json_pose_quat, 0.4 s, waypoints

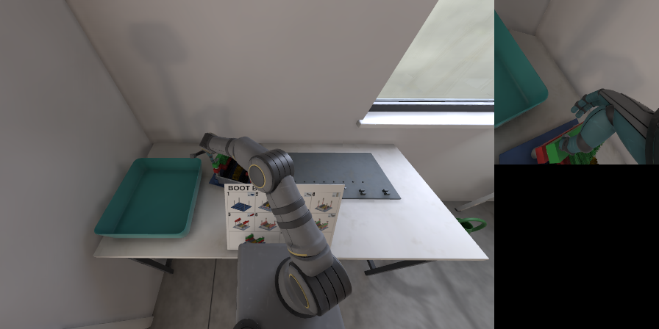R 578 337 145, 2 2 -100, 97 23 3, 44, tips 9 8 104, 20 64 105, 6 64 105. Base. Head 0 50. Camera 16 159 749, 64 0 -76, 0 -100 0
{"arm": {"position": [0.578, 0.337, 0.145], "rotation": [0.004, 0.620, 0.785, 0.014], "gripper": 0.044, "thumb": [0.009, 0.008, 0.104], "index": [0.020, 0.064, 0.105], "middle": [0.006, 0.064, 0.105]}, "base": [0.000, 0.000, 0.000], "head": [0.000, 0.871]}

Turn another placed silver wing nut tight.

{"arm": {"position": [0.601, 0.327, 0.144], "rotation": [0.006, 0.576, 0.817, 0.015], "gripper": 0.035, "thumb": [0.016, 0.017, 0.104]}}
